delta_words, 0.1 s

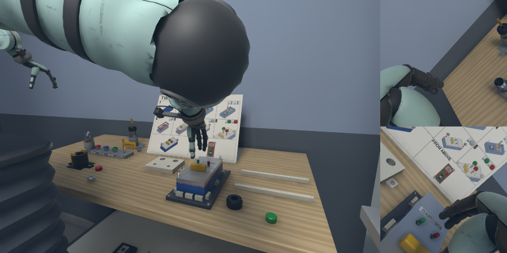R 15 195 575, 0 100 0, 40 0 92, 59, tips 13 4 106, 19 78 107, 4 73 107. L -636 -7 902, 0 100 0, -41 0 -91, 81, tips 13 10 103, 18 -89 104, 3 -90 105. Base. Camera 321, -1 21 98, 100 3 0

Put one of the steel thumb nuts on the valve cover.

R right 0 open 21t500486497i501511498m502517498 L tipaway 0 B500500500
